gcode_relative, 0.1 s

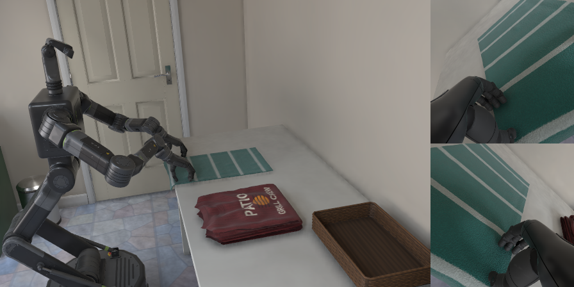R 506 -119 817, 3 0 -100, 100 1 3, 45, tips 15 17 124, 21 77 125, 5 77 125, -12 78 122, -28 80 109. L 504 118 818, 3 0 -100, -100 -1 -3, 45, tips 15 -17 124, 21 -77 125, 4 -77 125, -12 -78 122, -28 -79 109. Base. Camera 382 -1808 1667, 16 91 -38, 98 -20 -7

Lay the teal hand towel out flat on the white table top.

T1 G91 G1 X0.0 Y0.0 Z0.0 A0.0 B0.0 C0.0 S46.9
T2 G91 G1 X0.0 Y0.0 Z0.0 A0.0 B0.0 C0.0 S48.3
